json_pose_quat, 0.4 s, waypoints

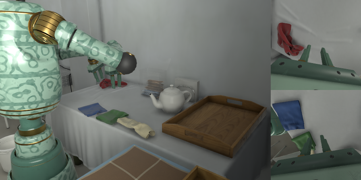R 434 -155 141, 0 1 -100, 99 -10 0, 30. L 537 134 114, 27 0 -96, -95 -17 -26, 35. Base. Camera -338 -1048 495, 68 66 -31, 68 -73 -5
{"right": {"position": [0.434, -0.155, 0.141], "rotation": [0.002, -0.742, -0.671, -0.001], "gripper": 0.030}, "left": {"position": [0.537, 0.134, 0.114], "rotation": [0.085, -0.757, 0.640, -0.104], "gripper": 0.035}, "base": [0.000, 0.000, 0.000]}

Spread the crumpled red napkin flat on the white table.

{"base": [0.001, 0.044, -0.003]}
